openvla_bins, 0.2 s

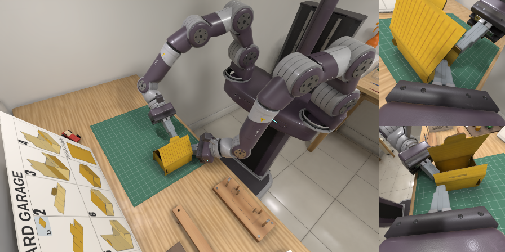R -62 36 760, 47 88 -8, -80 38 -46, 0. L -25 93 752, -90 11 43, 21 -75 62, 0. Base. Camera 621, 8 -70 -71

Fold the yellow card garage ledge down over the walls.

130 123 121 109 138 117 1 128 128 128 128 128 128 1 128 128 128
